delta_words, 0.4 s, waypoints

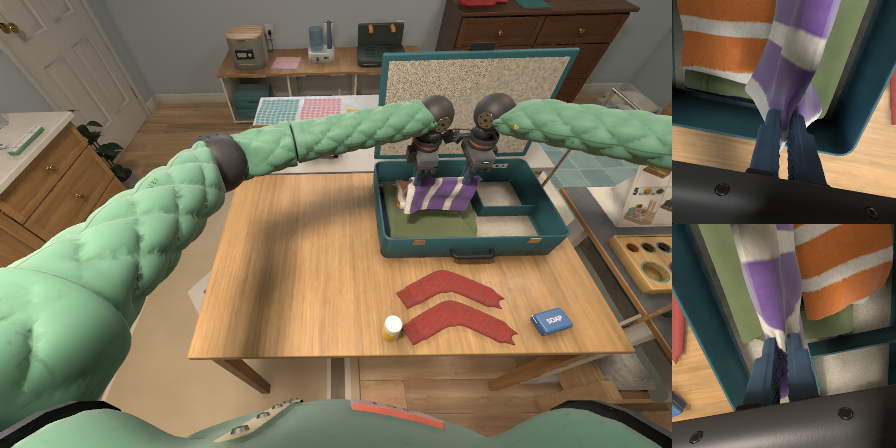R 364 601 624, 1 100 0, -1 0 100, 8. L 224 603 622, 0 100 0, 1 0 -100, 8. Base. Head 0 52. Camera 1620, -2 79 61, 100 2 0

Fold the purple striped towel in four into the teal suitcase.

R right 0 tipaway 0 close 3 L right 0 tipaway 0 close 3 B500500499
